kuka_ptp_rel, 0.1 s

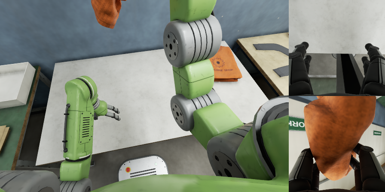R joints -10 59 71 45 155 134 37, 584 -11 828, 77 54 -35, -57 82 -1, 11, tips 18 -12 145, 18 15 145, -18 12 146, -18 -13 146. L joints -11 -55 91 78 116 152 -143, 361 145 200, 0 0 -100, 0 -100 0, 126, tips 18 74 147, 18 -74 147, -18 -74 147, -18 74 147. Torso joints 782. Base. Head -10 60. Camera 99 -11 812, 49 -9 -87, -18 -98 0

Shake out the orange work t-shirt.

R: PTP_REL {A1 0.03, A2 1.19, A3 -0.48, A4 -0.72, A5 0.04, A6 -0.02, A7 0.01}
R: GRIP(0.0)
L: PTP_REL {A1 0.00, A2 0.00, A3 0.05, A4 -0.05, A5 -0.02, A6 0.02, A7 -0.02}
